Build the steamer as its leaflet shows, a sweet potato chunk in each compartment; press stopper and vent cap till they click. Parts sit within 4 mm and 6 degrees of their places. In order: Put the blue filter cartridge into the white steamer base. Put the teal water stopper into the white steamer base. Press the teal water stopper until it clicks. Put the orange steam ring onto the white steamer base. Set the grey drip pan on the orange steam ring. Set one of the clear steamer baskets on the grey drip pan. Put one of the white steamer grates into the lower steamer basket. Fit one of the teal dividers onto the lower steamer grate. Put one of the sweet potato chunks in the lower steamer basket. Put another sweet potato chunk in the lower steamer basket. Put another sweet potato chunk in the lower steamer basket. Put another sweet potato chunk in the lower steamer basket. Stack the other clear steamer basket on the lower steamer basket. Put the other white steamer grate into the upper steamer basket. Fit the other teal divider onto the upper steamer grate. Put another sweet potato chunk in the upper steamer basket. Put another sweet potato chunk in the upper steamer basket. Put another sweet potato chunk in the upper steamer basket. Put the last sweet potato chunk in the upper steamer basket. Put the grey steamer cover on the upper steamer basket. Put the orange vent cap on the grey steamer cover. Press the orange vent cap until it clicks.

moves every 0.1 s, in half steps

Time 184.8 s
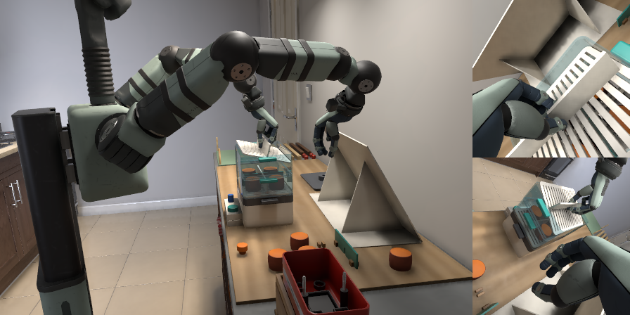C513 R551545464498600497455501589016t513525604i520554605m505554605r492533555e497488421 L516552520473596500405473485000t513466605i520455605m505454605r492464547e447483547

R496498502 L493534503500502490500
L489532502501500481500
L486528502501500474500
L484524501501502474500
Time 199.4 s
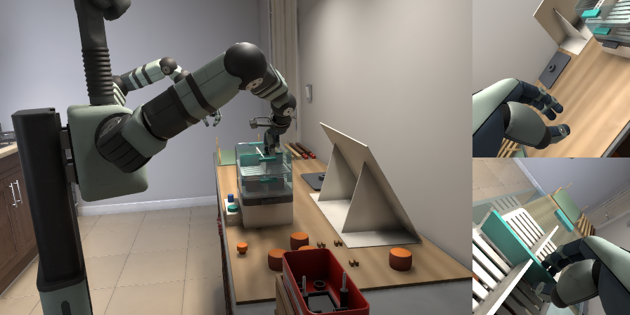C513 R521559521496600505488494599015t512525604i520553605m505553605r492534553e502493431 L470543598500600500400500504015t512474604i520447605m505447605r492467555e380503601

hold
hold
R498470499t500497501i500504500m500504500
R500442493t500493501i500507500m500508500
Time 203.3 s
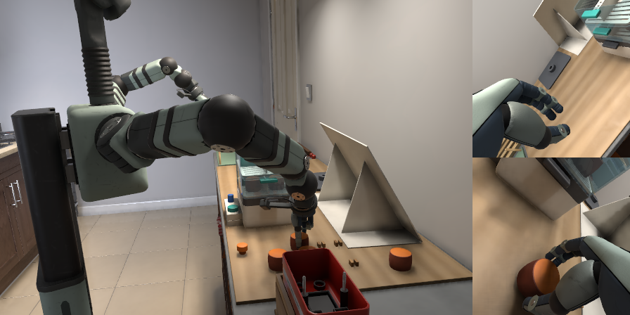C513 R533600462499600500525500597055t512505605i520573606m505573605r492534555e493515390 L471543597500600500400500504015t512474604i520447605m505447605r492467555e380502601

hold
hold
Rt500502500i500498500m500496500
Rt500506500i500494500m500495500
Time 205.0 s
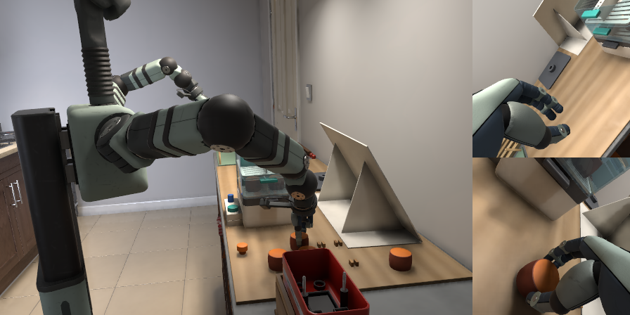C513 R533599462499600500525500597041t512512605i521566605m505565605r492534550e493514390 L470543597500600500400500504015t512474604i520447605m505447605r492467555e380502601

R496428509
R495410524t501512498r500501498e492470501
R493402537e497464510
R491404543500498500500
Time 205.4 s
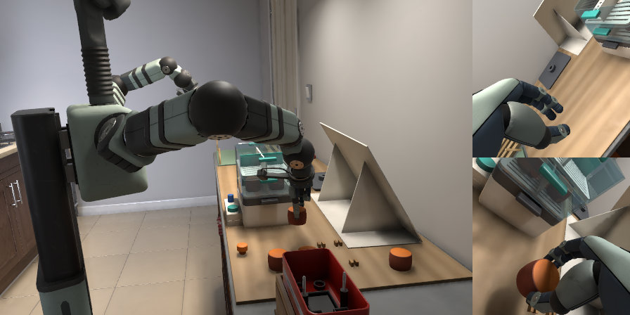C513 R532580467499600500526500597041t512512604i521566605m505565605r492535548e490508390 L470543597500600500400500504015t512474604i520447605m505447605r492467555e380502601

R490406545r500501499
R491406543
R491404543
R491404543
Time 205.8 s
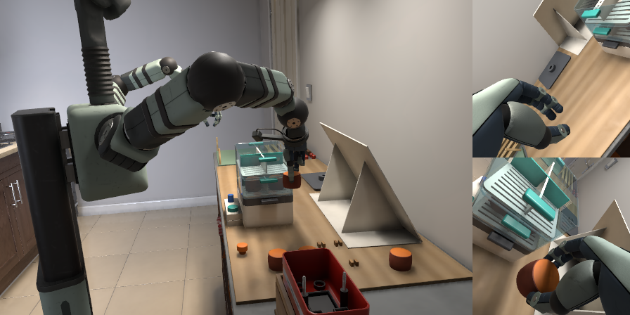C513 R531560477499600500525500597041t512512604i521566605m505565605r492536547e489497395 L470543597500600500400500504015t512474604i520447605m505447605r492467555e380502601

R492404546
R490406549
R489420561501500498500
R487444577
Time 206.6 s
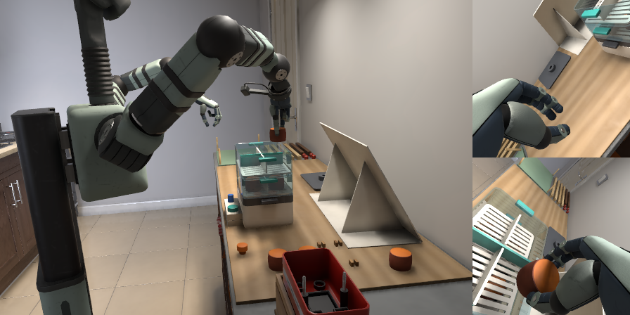C513 R525538510500600500525500597041t512512604i521566605m505565605r492536547e492481422 L470543598500600500400500504015t512474604i520447605m505447605r492467555e380502601

R482514598
R481518595
R484526577
R491536547
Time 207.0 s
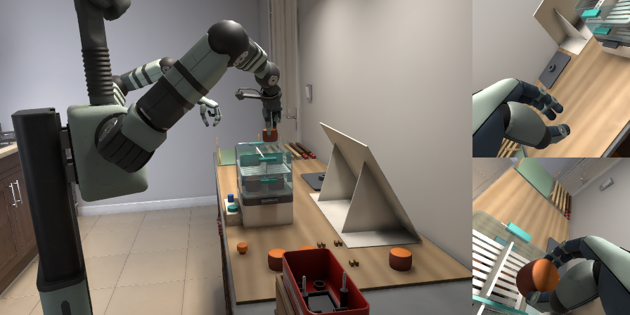C513 R521542531500600500525500597041t513512605i521566605m505565605r492536547e494481441 L470543598500600500400500504015t512474604i520447605m505447605r492467555e380502601

R496532519
R499516502503500500500
R499502494
hold
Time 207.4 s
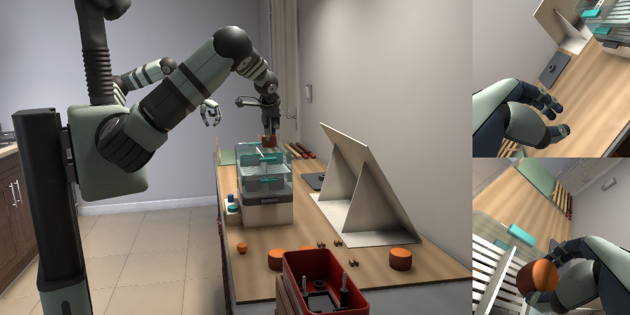C513 R521547534500600501525499597041t513512605i521566605m505565605r492536547e495483443 L470543597500600500400500504015t512474604i520447605m505447605r492467555e380502601

hold
hold
hold
R499500494
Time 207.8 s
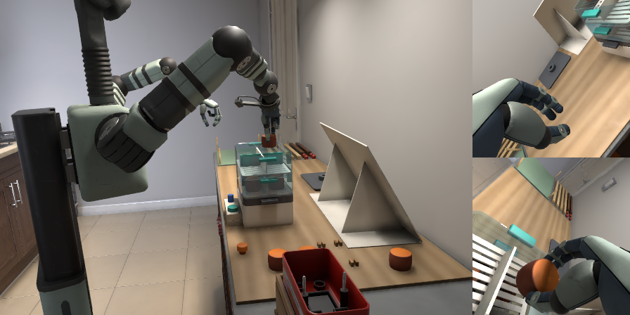C513 R521547534501600501525499597041t513512605i521566605m505565605r492536547e495483443 L470543598500600500400500504015t512474604i520447605m505447605r492467555e380503601

R500500493
hold
hold
hold
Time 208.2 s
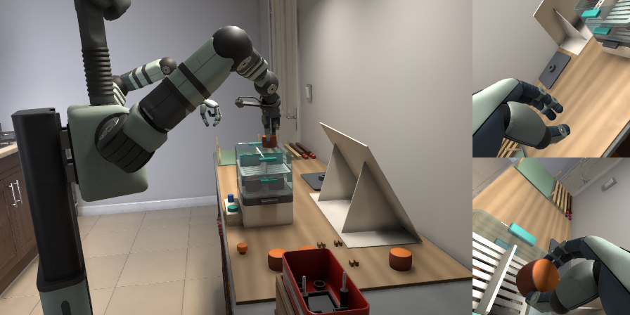C513 R521547534501600501525499597041t513512605i521566605m505565605r492536547e496483443 L470543598500600500400500504015t512474604i520447605m505447605r492467555e380502601

R498512499498500499500
R498528499496500499500
R498536499
R498534499
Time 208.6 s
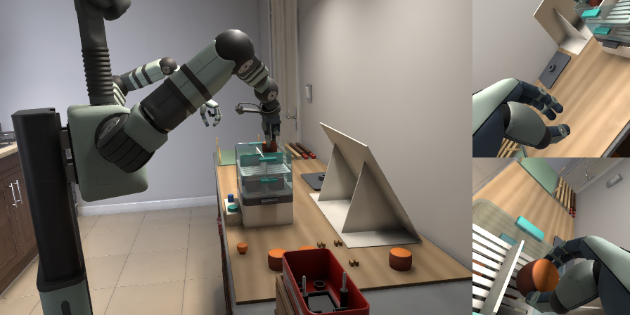C513 R521553534501600499525501597041t513512605i521566605m505565605r492536547e497485445 L470543598500600500400500504015t512474604i520447605m505447605r492467555e380503601

R498534496
R499530494
R500516497
hold
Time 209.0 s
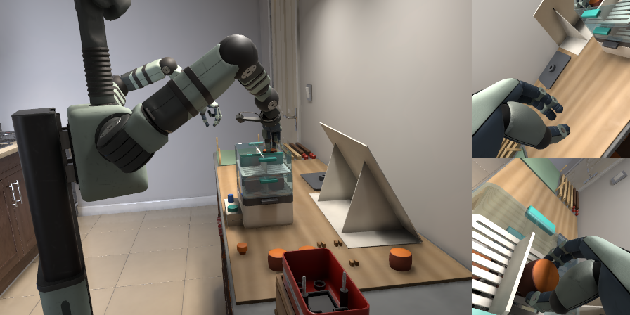C513 R521559534501600499525501597041t513512605i521566605m505565605r492536547e498487445 L470543598500600500400500504015t512474604i520447605m505447605r492467555e380502601

hold
R498498496
Rt500509499i499495500m500497499
Rt500503500i500498500m500499500
Rt500499500i500501500m500501500
hold
Rt500499500i500501500m500501500
Rt500499500i500501500m500501500
Rt500497500i500503500m500503500
hold
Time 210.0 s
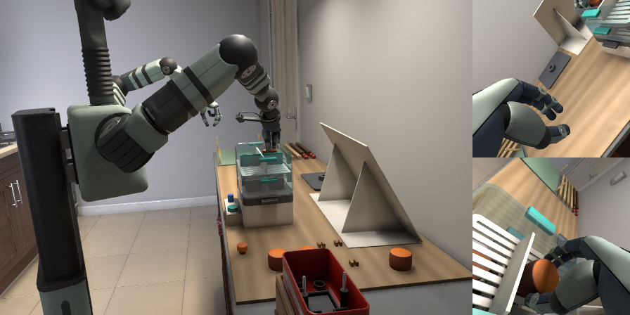C513 R521559534501600499525501597048t513508605i521569605m505568605r492536547e498487445 L470543598500600500400500504015t512474604i520447605m505447605r492467555e380503601

Rt500499500r500499502
Rm500501500r500498505
R500494497i499500500m500501500r500498505
R500468497r500499505
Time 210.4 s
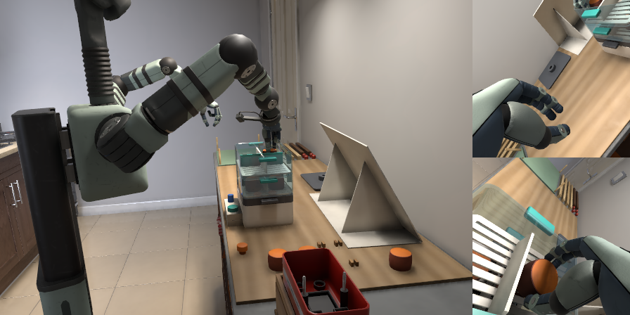C513 R521558534501600499525501597049t513508605i520570605m505570605r492534552e498487445 L470543598500600500400500504015t512474604i520447605m505447605r492467555e380503601

R499442492r500500504e490482490
R503434465
R509442433t500501500
R512462408
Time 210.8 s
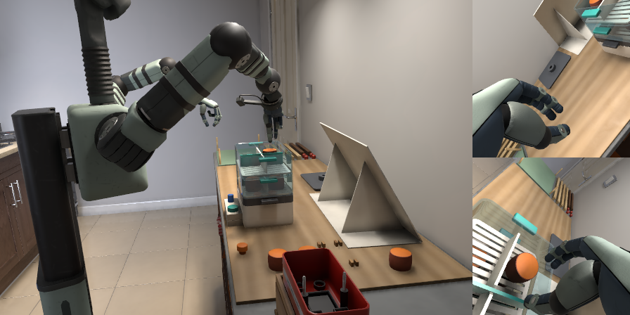C513 R523545524501600499525501597049t513508605i520570605m505570605r492534555e495482437 L470543598500600500400500504015t512474604i520447605m505447605r492467555e380502601

R514480394
R515492390
R515494390
R514496392e484524412
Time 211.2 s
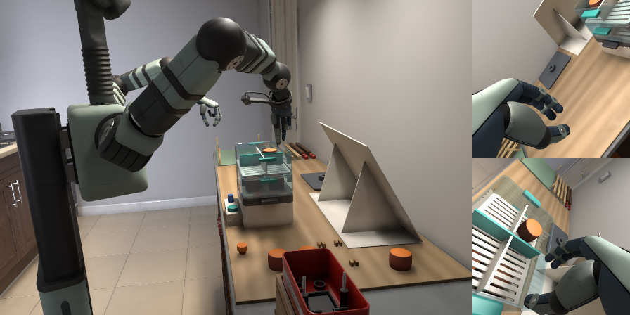C513 R527543500501600499525500597049t513509605i520570605m505570605r492534555e492483416 L470543598500600500400500504015t512474604i520447605m505447605r492467555e380502601

R514504394e483532417
R513526399e484536427
R513548406500500500500
R512566418
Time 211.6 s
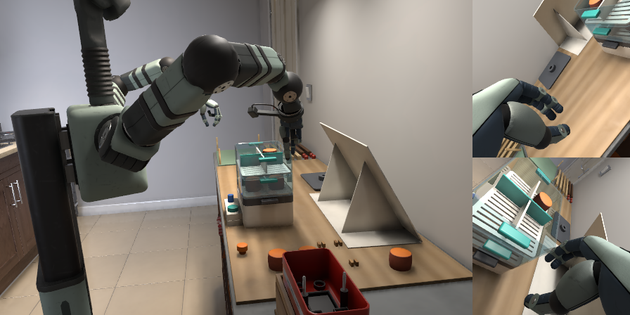C513 R530550479501600500525500597049t513509605i520570605m505570605r492534555e488492398 L470543597500600500400500504015t512474604i520447605m505447605r492467555e380503601

R509576425
R508580427
R508580427
R508580427
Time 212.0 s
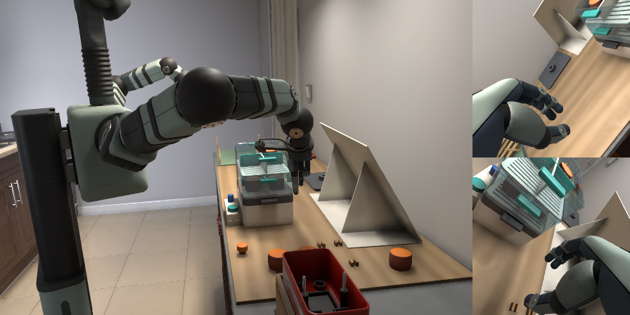C513 R533568463501600500525500597049t513509605i520570605m505570605r492534555e486504387 L470543597500600500400500504015t512474604i520447605m505447605r492467555e380503601

R508580427
R508578430
R507578431
R506564440
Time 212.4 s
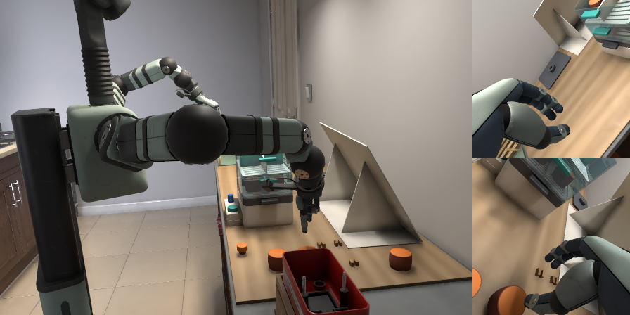C513 R535586448500600500525500597049t513509605i520570605m505570605r492534555e482517380 L470543597500600500400500504015t512474604i520447605m505447605r492467555e380503601

R504546456
R501524478
R497506493
hold
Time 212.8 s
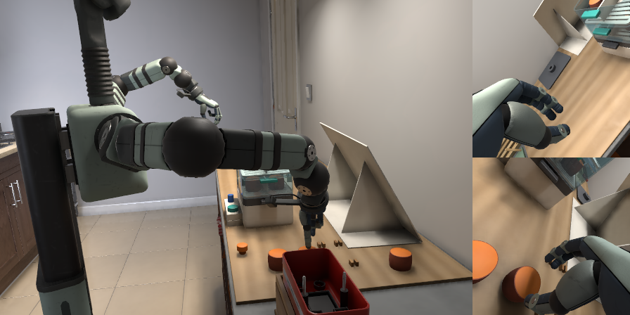C513 R536591443501600500525500597049t513509605i520570605m505570605r492534555e481521378 L470543597500600500400500504015t512474604i520447605m505447605r492467555e380503601

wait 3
R497498500
hold
R497496500
hold
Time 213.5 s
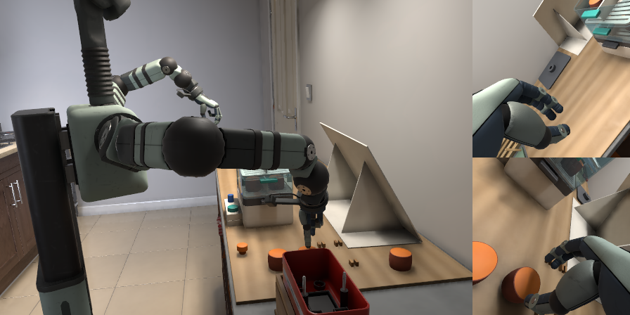C513 R536590444501600500525500597049t513509605i520570605m505570605r492534555e481521378 L470543597500600500400500504015t512474604i520447605m505447605r492467555e380503601

hold
hold
R495520497499500502500t500496500i500504500m500504500
R493538493
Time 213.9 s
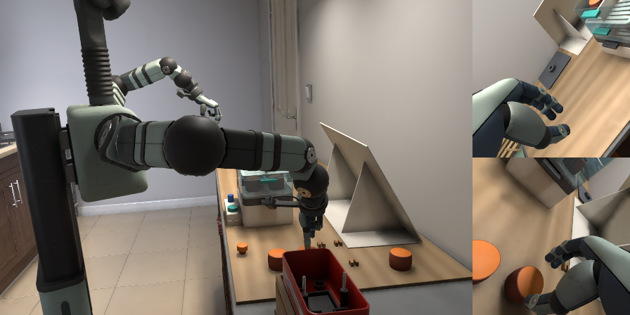C513 R535593443500600499525501597052t513507605i520572605m505572605r492534555e481521378 L470543597500600500400500504015t512474604i520447605m505447605r492467555e380502601

R495542494500502503500t500497500
R495538497m500501500
R497522498500500500500
hold
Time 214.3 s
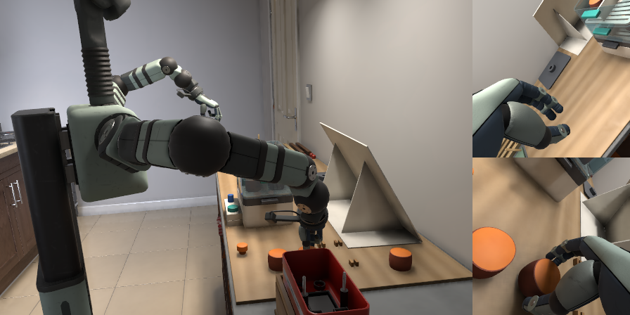C513 R535600443499600500525501597056t513505605i520574605m505574605r492534555e483521379 L470543597500600500400500504015t512474604i520447605m505447605r492467555e380503601

R497498500
hold
Rt500501500i500498500m500498500
Rt500505500i500495500m500495500
Rt500508500i500495500
Rt500504500i500495500m500495500
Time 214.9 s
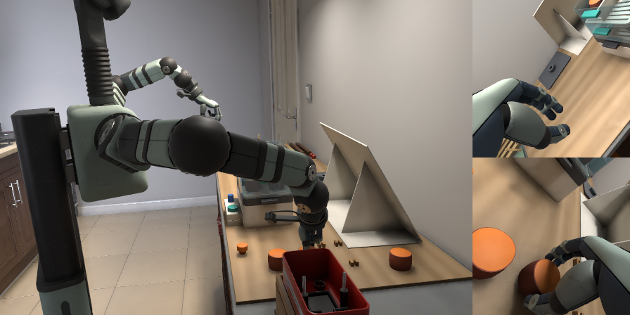C513 R535600443499600500525500597048t513509605i520570605m505570605r492534555e483521379 L470543597500600500400500504015t512474604i520447605m505447605r492467555e380503601

Rt500504500i500495500m500495500
Rt500504500i500495500m500495500
Rt500502500i500499500m500499500
Rt501507499i500499500m500499499r500500499
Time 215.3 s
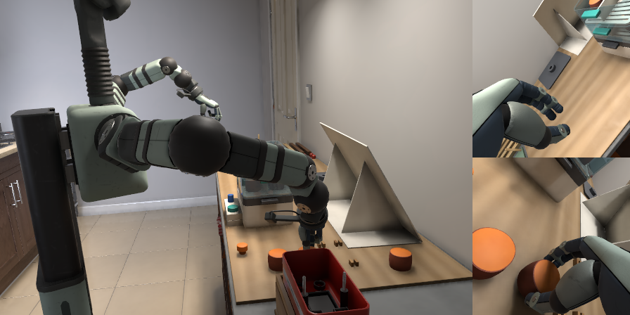C513 R535600443499600500525500597043t513510605i520567605m505567605r492534555e483521379 L470543597500600500400500504015t512474604i520447605m505447605r492467555e380503601

Rt501512499i500497500m500497499r500500497
Ri500495500m500496499
Rt500512498i499493499m500493499
Ri499492499r500500498
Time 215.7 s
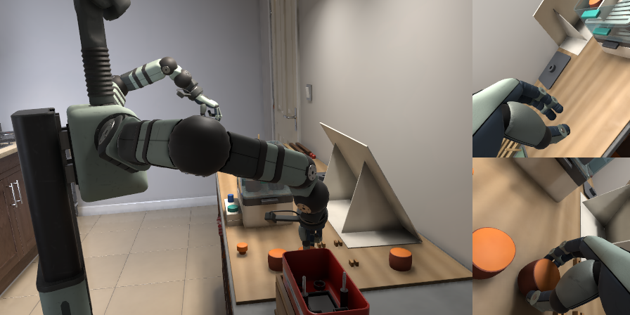C513 R535600443499600500525500597041t513513605i520567605m505567605r492534552e483521379 L470543597500600500400500504015t512474604i520447605m505447605r492467555e380503601

Rr500500498
Rr500500498
hold
R498494499r500500498
R498470503
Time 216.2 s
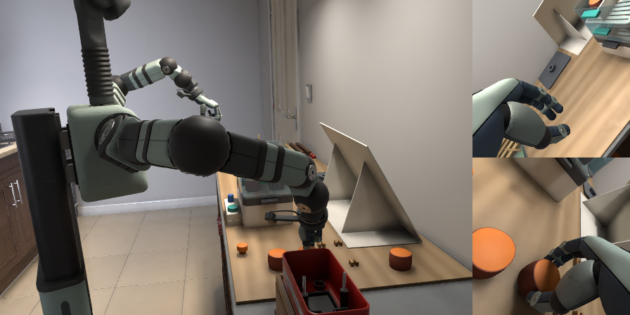C513 R535600443499600500525500597041t512512604i520566605m505566605r492534550e483521379 L470543597500600500400500504015t512474604i520447605m505447605r492467555e380503601

R496444512
R492424531t501512498r500501498
R488414551
R489414561e515456520
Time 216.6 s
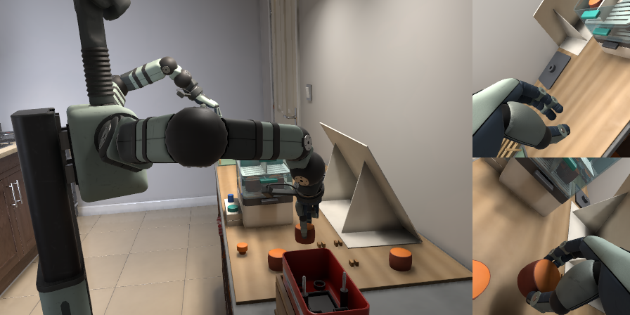C513 R534585449499600500525500597041t512512604i520566605m505566605r492535548e482516380 L470543597500600500400500504015t512474604i520447605m505447605r492467555e380503601

R489416563e516450526
R487418562r499501499
R487414562
R487416562
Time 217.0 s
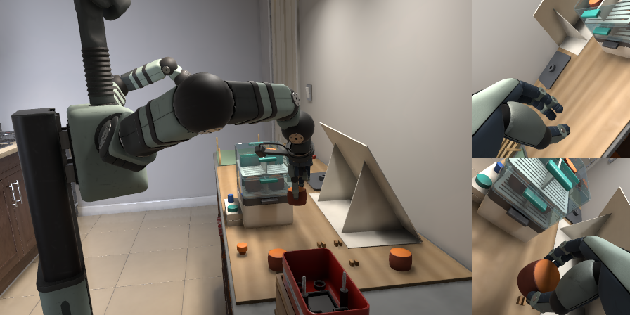C513 R531566463499600499525501597041t512512604i520566605m505566605r491536546e485504386 L470543597500600500400500504015t512474604i520447605m505447605r492467555e380502601

R487416562503498500500
R487416562
R489418561
R489420563
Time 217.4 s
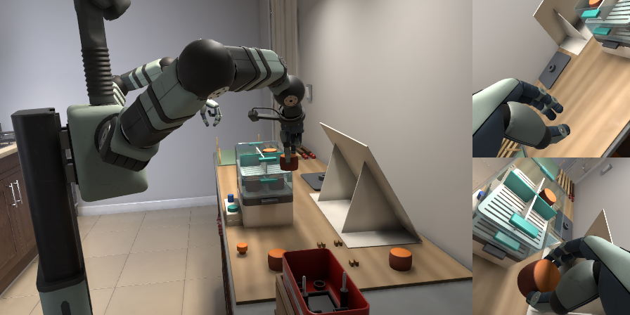C513 R529548477499600500525500597041t512512604i520566605m505566605r491536546e486492396 L470543597500600500400500504015t512474604i520447605m505447605r492467555e380502601

R486426568
R485448580
R484476592e522474572
R485508593e529488573
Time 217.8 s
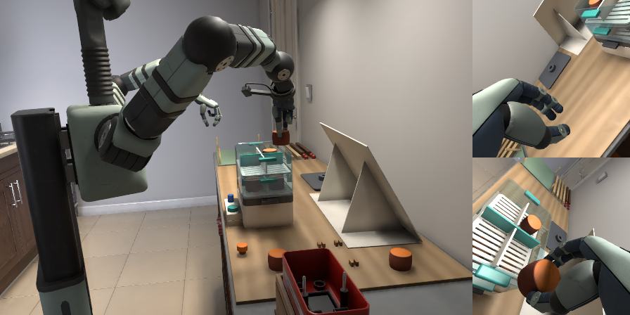C513 R525537496499600500525501597041t512512604i520566605m505566605r491536546e488483410 L470543597500600500400500504015t512474604i520447605m505447605r492467555e380502601

R486532586e529498570
R489544553e523508546
R493546524e521514522
R496528502
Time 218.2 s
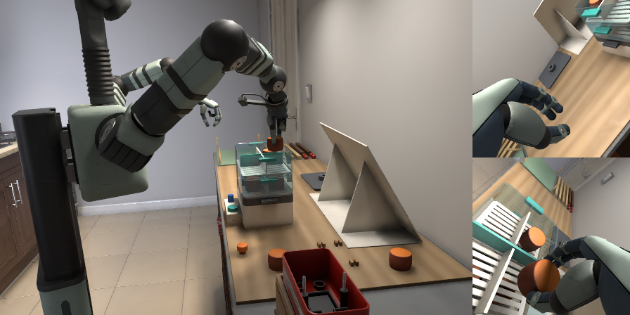C513 R523546509499600499525501597041t512512604i520566605m505566605r491536546e494484420 L470543598500600500400500504015t512474604i520447605m505447605r492467555e380502601

R498508496
hold
hold
hold
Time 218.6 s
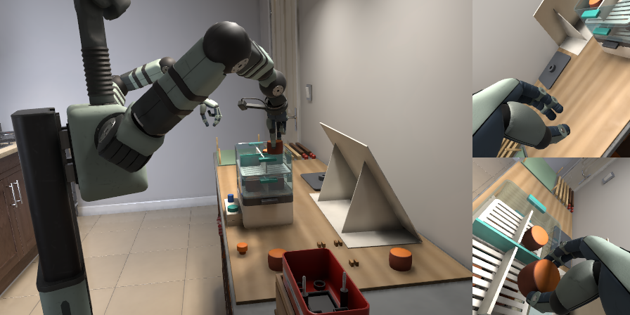C513 R523547509499600500525500597041t512512604i520566605m505566605r491536546e494484420 L470543598500600500400500504015t512474604i520447605m505447605r492467555e380502601

hold
R501500496t502512499
hold
hold
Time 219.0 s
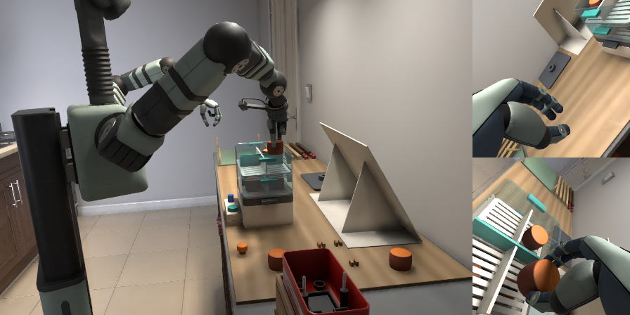C513 R523547509499600500525500597041t513512604i520566605m505566605r491536546e494484420 L470543598500600500400500504015t512474604i520447605m505447605r492467555e380502601

hold
R498512496498500499500
R499528494498502499500
R498536496
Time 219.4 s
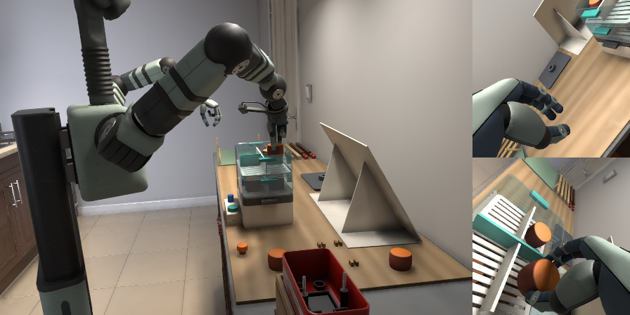C513 R523551509500600499525501597041t513512605i520566605m505566605r491536546e495485421 L470543598500600500400500504015t512474604i520447605m505447605r492467555e380502601

R500536497500500500500
R500534497
R498528499
R497516498
